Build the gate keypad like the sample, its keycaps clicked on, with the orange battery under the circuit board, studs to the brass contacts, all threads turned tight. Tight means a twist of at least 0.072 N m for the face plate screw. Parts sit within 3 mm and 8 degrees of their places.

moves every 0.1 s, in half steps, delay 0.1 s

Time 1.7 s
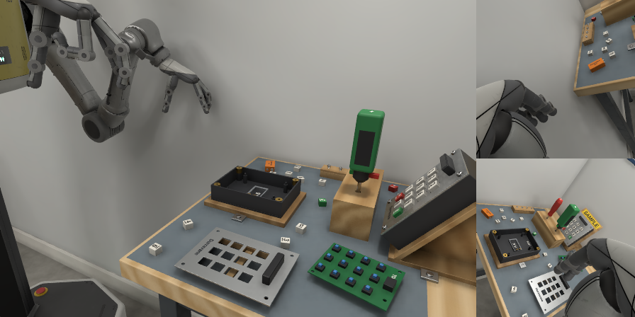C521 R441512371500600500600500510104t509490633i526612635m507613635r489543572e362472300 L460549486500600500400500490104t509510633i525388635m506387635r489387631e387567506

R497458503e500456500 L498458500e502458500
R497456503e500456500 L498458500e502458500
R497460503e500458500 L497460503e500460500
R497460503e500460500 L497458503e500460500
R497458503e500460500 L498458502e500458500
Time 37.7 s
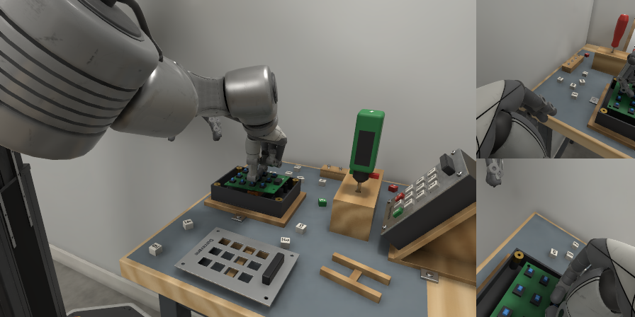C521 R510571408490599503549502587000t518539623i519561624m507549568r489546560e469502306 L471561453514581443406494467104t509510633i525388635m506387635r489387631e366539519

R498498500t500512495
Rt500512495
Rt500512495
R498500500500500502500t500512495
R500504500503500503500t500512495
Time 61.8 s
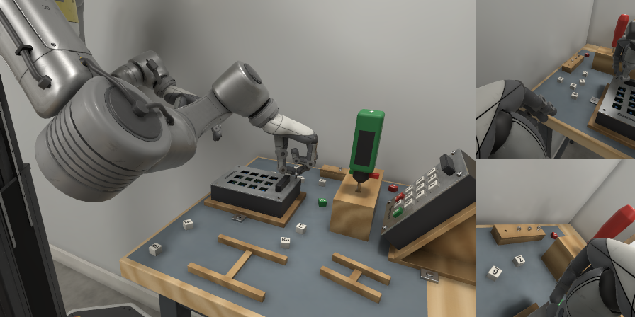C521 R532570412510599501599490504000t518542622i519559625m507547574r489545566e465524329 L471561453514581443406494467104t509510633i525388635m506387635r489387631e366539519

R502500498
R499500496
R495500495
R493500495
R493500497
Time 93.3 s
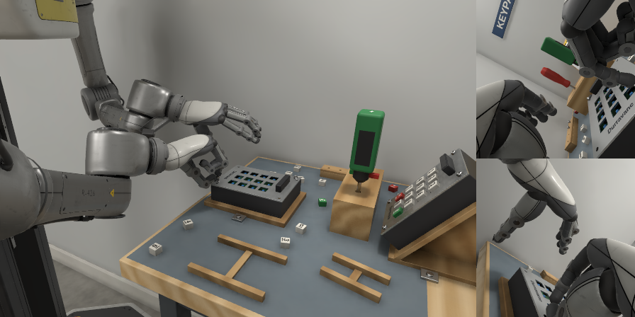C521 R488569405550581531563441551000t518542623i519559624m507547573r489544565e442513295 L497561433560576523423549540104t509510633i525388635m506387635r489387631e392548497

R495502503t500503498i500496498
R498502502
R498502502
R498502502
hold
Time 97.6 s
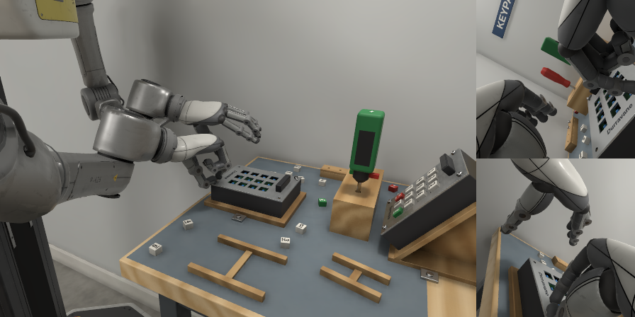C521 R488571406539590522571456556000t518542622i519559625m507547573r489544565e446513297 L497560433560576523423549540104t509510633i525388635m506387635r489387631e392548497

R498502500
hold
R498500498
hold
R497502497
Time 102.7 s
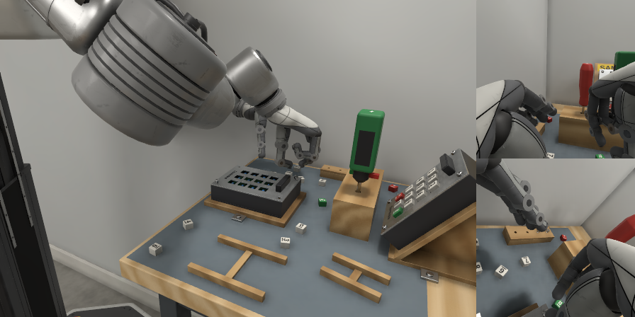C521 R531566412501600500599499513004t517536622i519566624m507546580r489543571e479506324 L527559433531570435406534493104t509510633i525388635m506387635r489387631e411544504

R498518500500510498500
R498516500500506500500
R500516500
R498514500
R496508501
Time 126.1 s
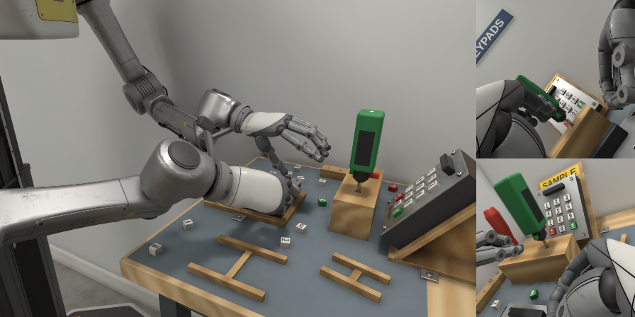C521 R519568389535550579590506457000t519545622i520558623m507548573r489544566e409533309 L531561406564575483447559560101t510504633i525388635m506387635r489387631e427541494

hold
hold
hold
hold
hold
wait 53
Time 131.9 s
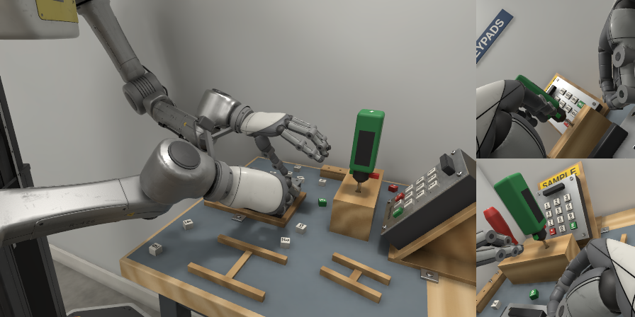C521 R519568389535550579590506457000t519545622i520558623m507548573r489544566e409533309 L531561406564575483447559560101t510504633i525388635m506387635r489387631e427541494

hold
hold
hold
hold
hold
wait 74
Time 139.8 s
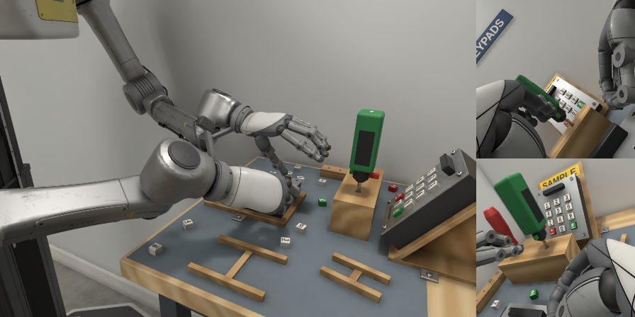C521 R519568389535550579590506457000t519545622i520558623m507548573r489544566e409533309 L531561406564575483447559560101t510504633i525388635m506387635r489387631e427541494

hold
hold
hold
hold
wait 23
R495492505492496500500i500498499m500500501 L498492502
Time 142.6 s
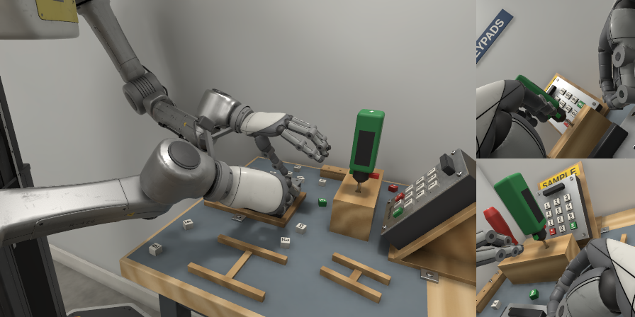C521 R519568389535550579590506457000t519545622i520558623m507548573r489544566e409533309 L531561406564575483447559560101t510504633i525388635m506387635r489387631e427541494

R492484510481490498500t500498500i500501500m500500502r500500501e546466459 L498484502
R490478512469482499500t499494500i499504500m500501503r500499504e575446440 L497480503t499503500
R487476515461476500500t499492500i499506500m500501504r500499505 L495484507500498502500t499504500
R485476518455472502500t499493500m500500502 L494494520498496502500t499504500
R484478520451470501500m500500502 L490502531499494504500
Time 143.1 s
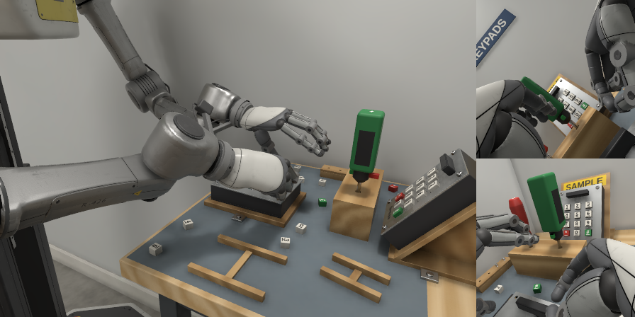C521 R516565391525568569595496470000t518539622i519563623m507548577r490543570e422523299 L531558407564575483446559560104t509509633i525388635m506387635r489387631e429540496

R480484521449468501500m500500502 L486512538497492505500
R480490521447468501500 L485514542497490505500e477506517
R480496523447468501500m500499502 L485516542497488507500
R481500525447468501500 L485516542497490507500
R481506525449470503500e587474534 L485516542499490506500
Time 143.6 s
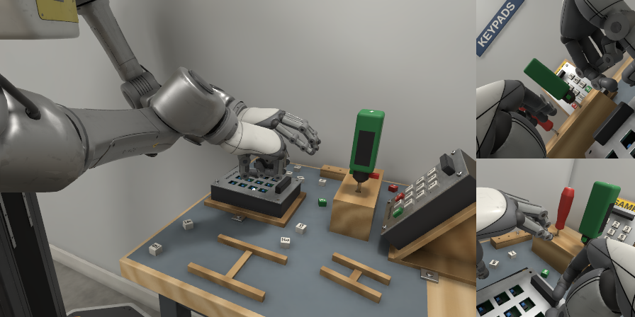C521 R511564395510593535599489502004t517536622i519565624m507548580r490543571e447509294 L527562417561578487438557553104t509510633i525388635m506387635r489387631e423541501

R482508522453472502500e579480540 L486514540499490504500
R485508518462476502500 L488510531497492505500
R489506515472484502500 L491508525499494504500
R492502510484492502500 L493504514500496502500
hold
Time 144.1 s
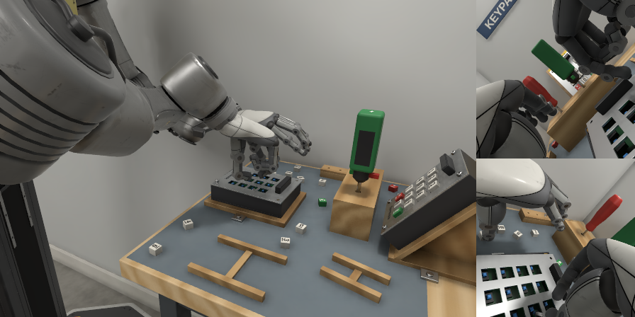C521 R508566398505600502597494525004t517536622i519565624m507547580r490543571e463505303 L525566426558581490432555548104t509510633i525388635m506387635r489387631e417542504

hold
hold
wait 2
Lm500501500
Li497500500m499516499r500509501
Li494500500m498543486r499540495
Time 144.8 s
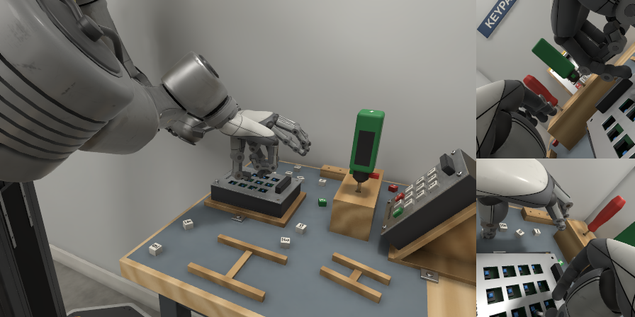C521 R508566398505600501597495525004t517536622i519565624m507547580r490543571e464505304 L525566426558581490432555548104t509510633i525388635m506388635r489387631e417542504

Li493500499m499559462r500566467
Li494500500m501547449r500557446
Lm502523460r502529451
Lm501506481r501506473
Lm501501494
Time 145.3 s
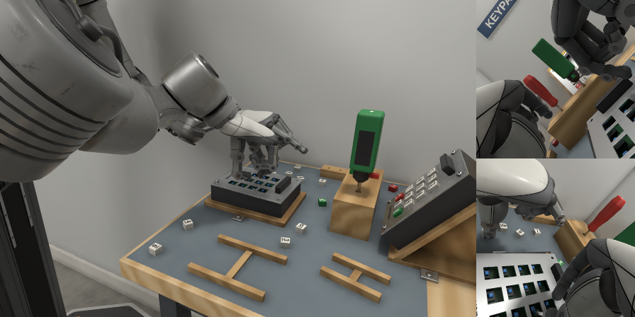C521 R508566398505600501597495525004t517536622i519565624m507547580r490543571e464505304 L525566426558581490432555548074t509510633i516388634m506453583r489457579e417542504

Lm500500498r500499494
Lr500499496
hold
hold
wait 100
R498512500500508498500 Lt501496501i500507502
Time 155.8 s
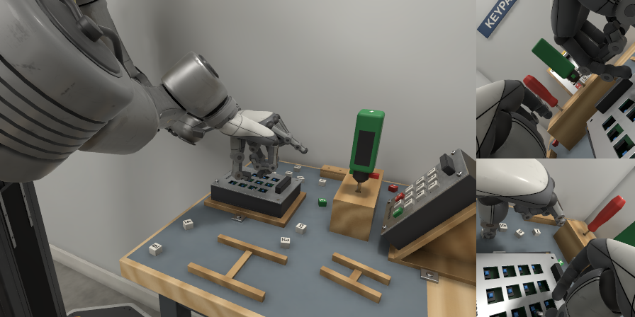C521 R508566398505600501597495525004t517536622i519565624m507547580r490543571e464505304 L525566426558581490432555548073t509510633i516388634m507453580r489456571e417542504

R496524501500514498500 Lt501493501i500510502
R496526501500512500500 Lt502490501i500513501
R498520500500508500500 Lt502490500i500511500
R498512500 Lt502491500i500509498
R498506500 Lt502491497i500509494
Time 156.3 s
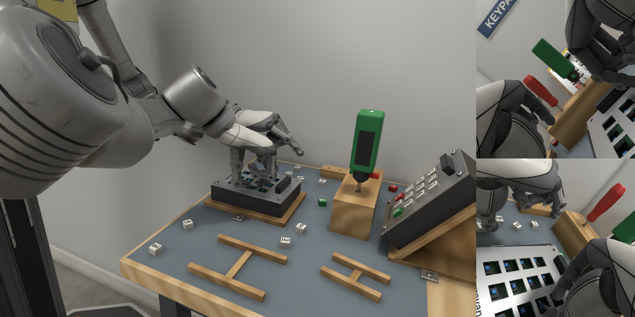C521 R508571398505600501598495517004t517536622i519565624m507547580r490543571e462510307 L525566426558581490432555548056t510500634i516402636m507453580r489456571e417542504

Lt502491494i500510491
Lt502490491i500510490
Lt502490490i500509493
Rt500500501 Lt502490494i501509497
Lt502490497i501510499
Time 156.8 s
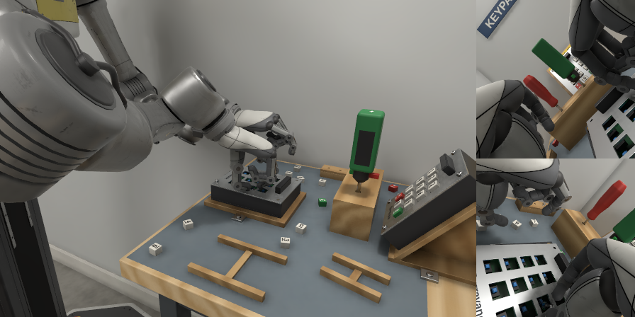C521 R508572398505600501598495517003t517537622i519565623m507547580r490543571e462511307 L525566426558581490432555548030t514482624i516419624m507453580r489456571e417542504

Li501511500
Lt501495499i501511500
R498502502i500500501 Lt501496500i501505500
Lt501495500i501505500
Lt501493500
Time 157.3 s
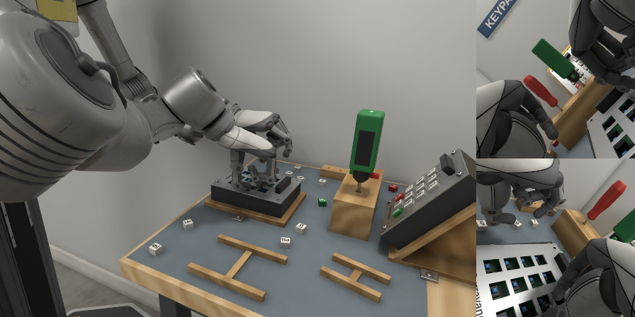C521 R508572398505600501598495517003t517537622i519565624m507547580r490543571e462511307 L525566426558581490432555548015t516474622i518433624m507453580r489456571e417542504

Ri499500501 Lt501495500
Lt501495500
Lt500498500
Rt500503500i500496500 Lt501495498i501506497m500500499r500500499
Rt501505500i501495500 Lt500498500i499500500m500499500r501500500
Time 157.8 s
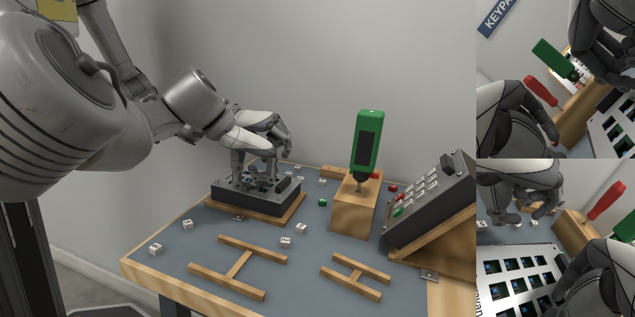C521 R508572398505600501598495517003t517537622i519564624m507547580r490543571e462511307 L525566426558581490432555548006t517466622i519435624m507453580r489456571e417542504

Lt500496499i500504498r500500499
Rt501505500i501495500 Lt500493498i501506497m500500497r500500497
Rt501504500i500496500 Lt500501500i500499500m500500501r500500501
Rt501504500 Lt499502501i499496502
Rt500502499i500498499 Lr500500502
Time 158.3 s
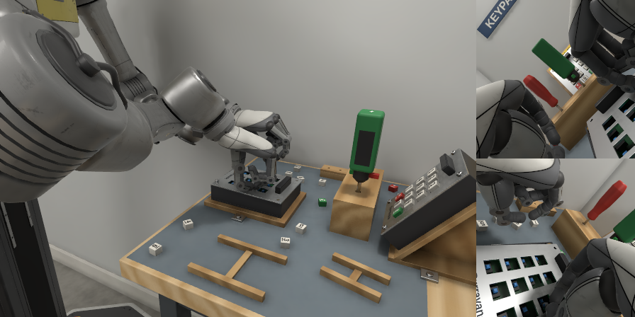C521 R508572398505600501598495517000t518543622i520557624m507547580r490543571e462511307 L525566426558581490432555548000t518460620i520441621m507453578r489456569e417542504

Rt500504498i501496497m500500497r500501497
Rt500504498r500500497
Rm500500496r500500497
Rm500500497r500500497
Rm500500497r500500497
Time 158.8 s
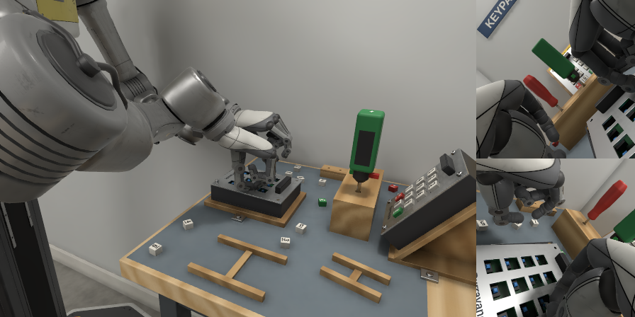C521 R508572398505600501598495517000t519543622i520557623m507547577r490543568e462511307 L525566426558581490432555548003t517463622i519435624m507453580r489456571e417542504

Rm500500497r500500497
Rm500500497r500501497
hold
Rm500500497r500501498
hold
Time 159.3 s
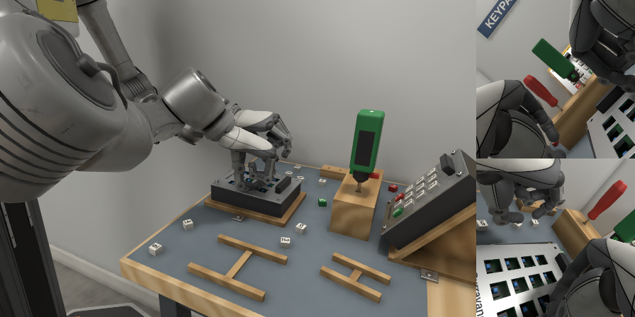C521 R508572398505600501598495517000t519543622i520557623m507547572r489545563e462511307 L525566426558581490432555548003t517463622i519435624m507453580r489456571e417542504

Rm500501498r499501499
R498498500
R498496500
R498494500
R498492500i500496499
R498492500t500502500i500497500m500500501r501500501
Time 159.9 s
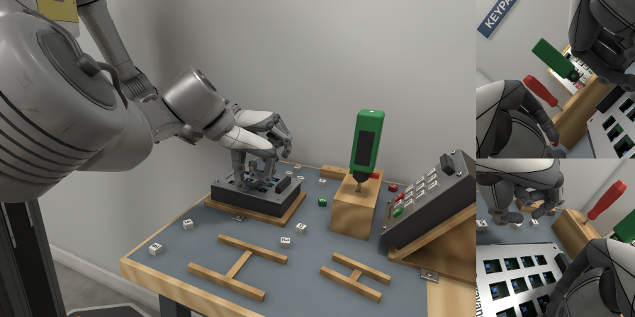C521 R508572398505600501598495517000t519543622i520557623m507548570r489546562e462511307 L525566426558581490432555548003t517463622i519435624m507453580r489456571e417542504

R498490502i500497499m500499502r501500502
R498490502m499499503r500499502e510492500
R498488502t500503499r500499502
R498488500
R496488501
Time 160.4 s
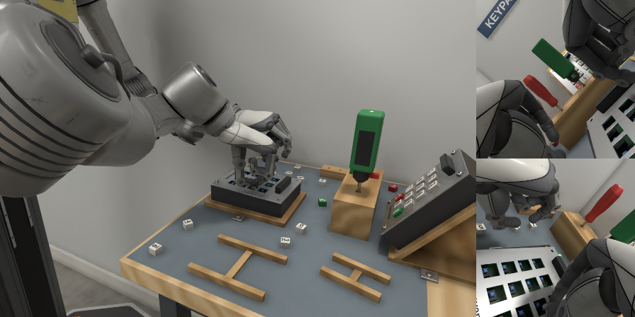C521 R508570398505600501598495517000t518543622i519557624m507547572r489545564e463509306 L525566426558581490432555548003t517463622i519435624m507453580r489456571e417542504

R496486501m500500501
R496484501
R498486502
R498490502
hold
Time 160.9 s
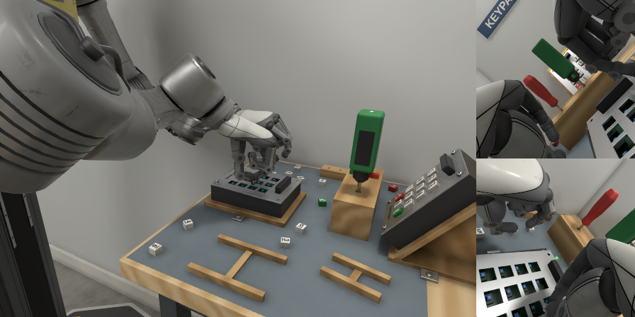C521 R508567398505600501598495517000t518543622i519557624m507547573r489545565e463508306 L525566426558581490432555548003t517463622i519435624m507453580r489456571e417542504

hold
R498498500 L496498501
R499494496502494508500 L489494494507504494500
R500490492502488516500 L480490486514506489500
R503488485501482522500 L472486477519510484500
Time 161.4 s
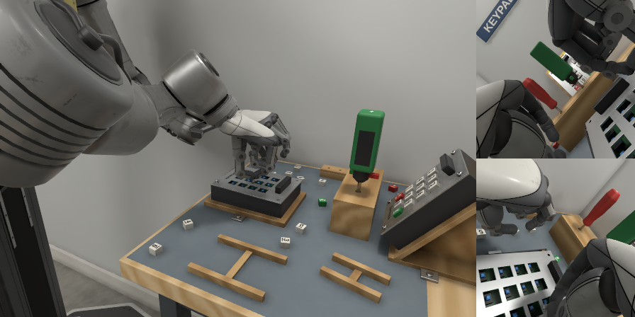C521 R508566397501600502598499520000t518544622i519557624m507547573r489545565e464507305 L524565425560579492434555551003t517463622i519435624m507453580r489456571e416543504

R504488481500478527500 L467484472524512478500
R506486480501476531500t500503499 L465486471528512477500
R504486481503474532500t500504498i501496498m500501500e535420480 L465490471528514477500
R504486481503474532500m500501499r500501499 L467492470526514478500e504498501
R506488480501474533500t500504498i501495498m500501498r500501498 L469494470526514478500
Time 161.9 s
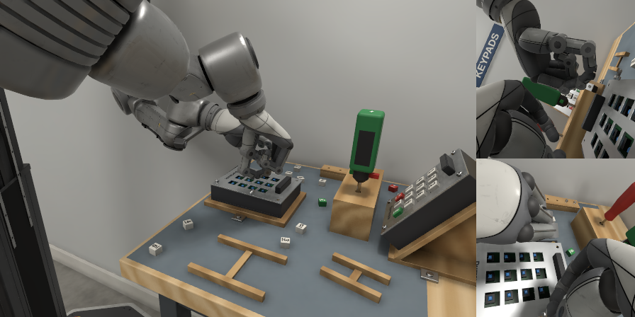C521 R508563392475597500589523540000t519544622i520557623m507547573r489545565e471490299 L516561417574567502451552570003t517463622i519435624m507453580r489456571e414543503

R506492480501476533500t500504499 L473496469526514478500
R506492480503476530500t500504499m500500498r500500498 L475498469526514478500
R504494481503474530500t500504499r500500499 L475500469526512478500
R504496481501474531500 L475500469526512480500
R502498483501476531500t500502499i500498499 L479502470524514480500
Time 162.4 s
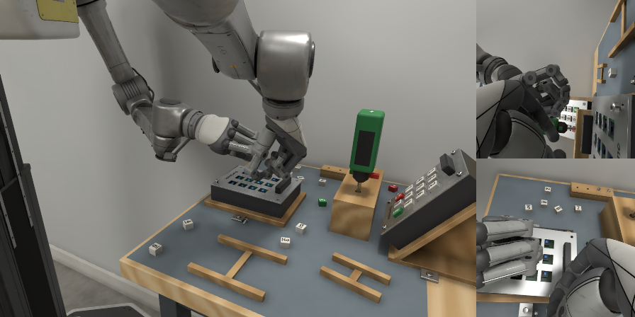C521 R509561386449586492567545560000t519544622i520556623m507548570r489545562e479475300 L509560408587549507470540587003t517463622i519435624m507453580r489456571e415544502

R502498483501476531500m500500501r500500501 L481502469522514481500
R502500483501476531500m500500502r500500502 L481504469522512481500
R502500483501476531500m500500503r500499502 L483504469524512480500e525494490
R501502485501476531500 L485504469524512480500e527492492
R501502485500476529500r500499501 L487504470523512483500e525494490
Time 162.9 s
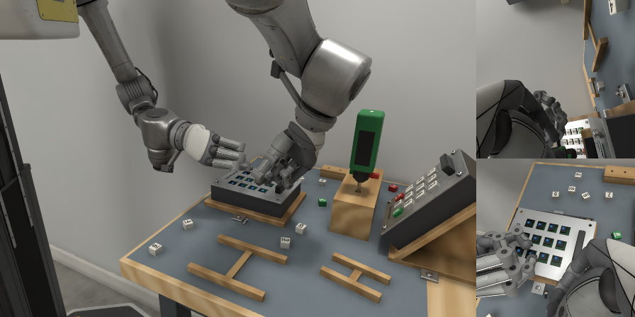C521 R509561380430569480537558572000t519544622i519557624m507547572r489545564e486473308 L505561399595530506487523597003t517463622i519435624m507453581r489456571e419543500

R500502490501480522500m500500501r500500501 L488504472521512483500e522494489
R498500492500486516500 L488504472521512483500e522494487
R497500497500492510500 L487504470521510483500e523494485
R498498498499496504500 L490504472521510483500e523494483
R498498500 L494502471521510483500
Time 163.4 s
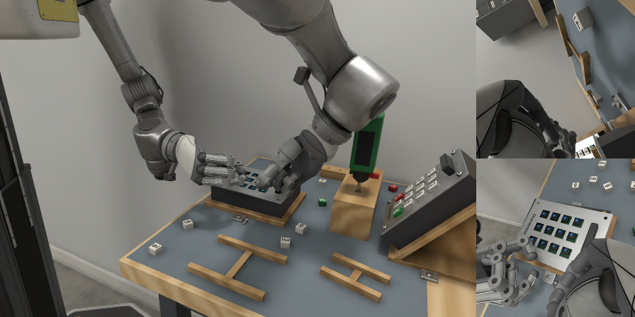C521 R509561378423557471518562576000t519544622i519557624m507547573r489545565e491476315 L503562391599513501499504600003t517463622i519435624m507453581r489456571e424542496

L494504471521510483500
L494504473519510484500
L494502475519510485500
L496502474519510485500
Rt500502499 L496500474517510486500
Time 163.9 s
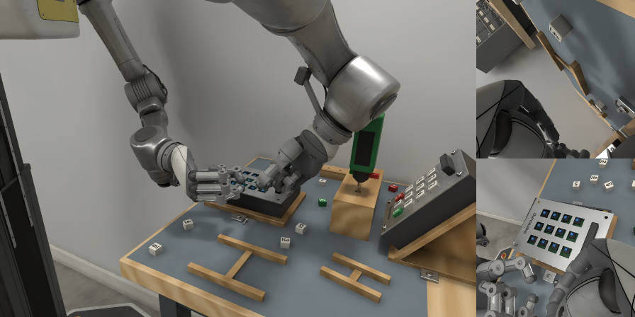C521 R509561377423557470517563576000t519544622i519557624m507547573r489545565e491476316 L502562382600498493507484598003t517463622i519435624m507453581r489456571e429540491

L497500478514508489500
L498498484510506492500
L498498492507504494500
hold
hold
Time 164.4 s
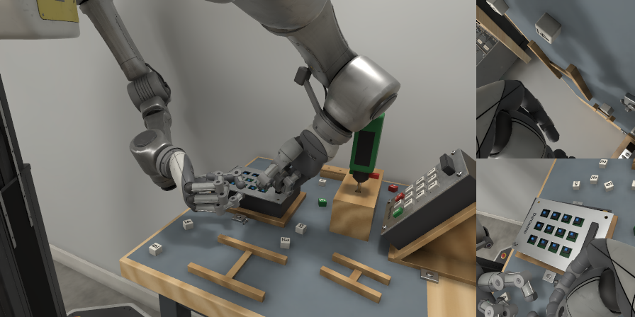C521 R509561377423557470517563576000t519544622i519557624m507547573r489545565e491476316 L502563377599490486511473596003t517463622i519435624m507453581r489456571e432539488

hold
L500498508491496506500
L502496516480494511500
L502494520474492514500
R497498503500502498500 L502494520474492514500
R498498502501512494500 L503494522472490514500
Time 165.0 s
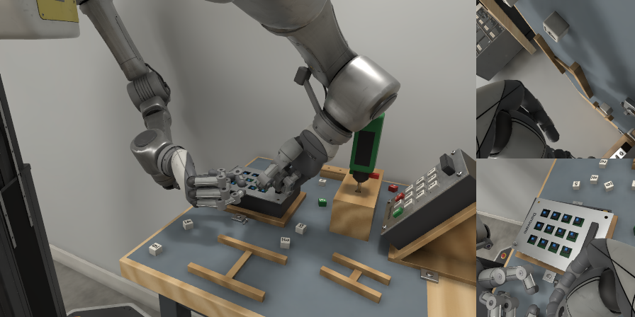C521 R509561377423557471517563576000t519544622i519557624m507547573r489545565e491476316 L502562380599496491509485599003t517463622i519435624m507453581r489456571e431539490

R500500500499522488500 L503494522470490513500
R500500500498530482500 L503494522468490513500
R500500500497538478500 L503494524469490515500
R500502502497544476500 L506492525469490515500
R498502502499544476500 L506492525469490515500
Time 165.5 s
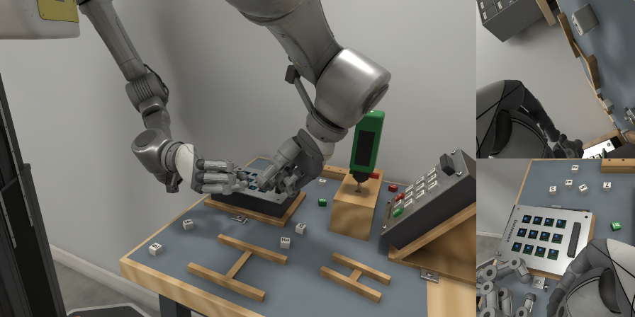C521 R510562378426566486541560569000t519544622i520557624m507547573r489545565e486474307 L504562386600509499500514599003t517463622i519435624m507453581r489456571e429540492

R498502502499544476500 L506492525467488516500
R498504502499546476500i500498499 L508492527467488518500
R499506504498548474500 L508492527465488518500
R497508505498548474500 L508492527465488518500
R495508505498546474500 L508492529465488518500
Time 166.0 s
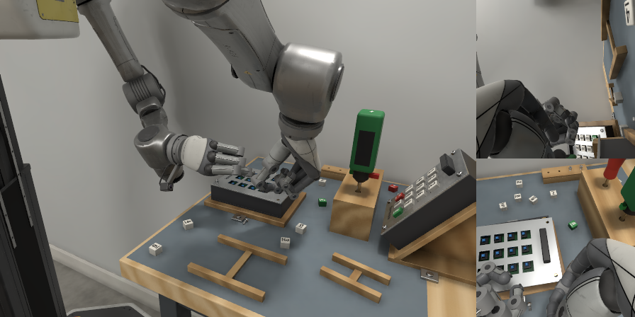C521 R511564379443581512577548542000t519544622i519557624m507547573r489545565e475472295 L506561393596526504485543589003t517463622i519435624m507453581r489456571e426541494

R495510507498546474500 L508492529463488516500
R496512509500548473500 L510492528461488517500
R496514509500550473500 L510492528461488519500e491504504
R495518507498550472500 L511492530463486518500e489504505
R496520509498550472500 L513492532461486519500
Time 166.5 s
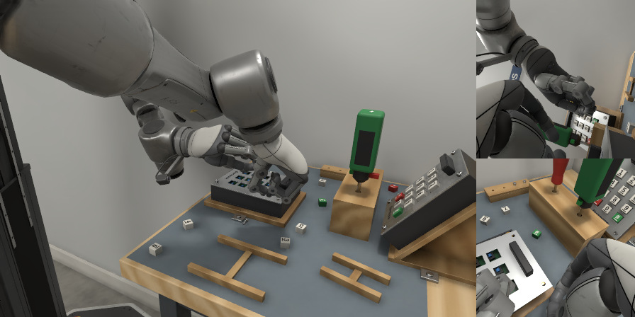C521 R512567381473592530596527502000t519544622i519557624m507547573r489545565e462487290 L509560400590544502466566567003t517463622i519435624m507453581r489456571e422542496

R498522509498550472500 L513494532459486519500
R498524509496548472500e462590539 L513494532460486521500
R496522509497542476500 L513494532460486521500
R496518509498532482500 L516496533459486519500
R500512508498518490500 L516496533459486519500
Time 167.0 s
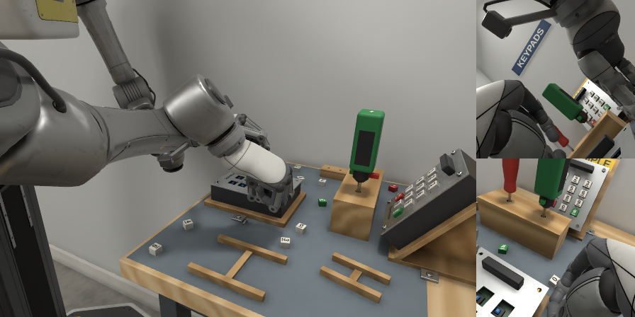C521 R514574383511594532591503458000t519544622i519557624m507547573r489545565e449513299 L513559409578561491443577530003t517463622i519435624m507453581r489456571e415544497

R502506510 L517496531460486521500
R502504508 L517500531458486522500
R502500508 L518500533458486522500
R500498508 L516500533458486522500e487504497
R500498508 L518502533458486522500e490502494
